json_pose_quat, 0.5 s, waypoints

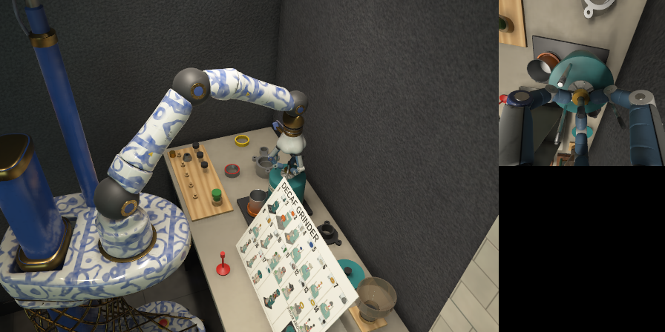R 548 258 983, 0 -1 -100, 100 -6 1, 30, tips 0 -25 132, 20 11 132, -20 10 132. Base. Camera 330 -799 1957, 6 74 -67, 100 -6 2
{"arm": {"position": [0.548, 0.258, 0.983], "rotation": [0.005, 0.726, 0.687, -0.002], "gripper": 0.030, "thumb": [0.000, -0.025, 0.132], "index": [0.020, 0.011, 0.132], "middle": [-0.020, 0.010, 0.132]}, "base": [0.000, 0.000, 0.000]}

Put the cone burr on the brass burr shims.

{"arm": {"position": [0.526, 0.274, 1.043], "rotation": [0.005, 0.723, 0.690, -0.001], "gripper": 0.046, "thumb": [0.000, -0.031, 0.133], "index": [0.026, 0.015, 0.133], "middle": [-0.027, 0.015, 0.132]}}
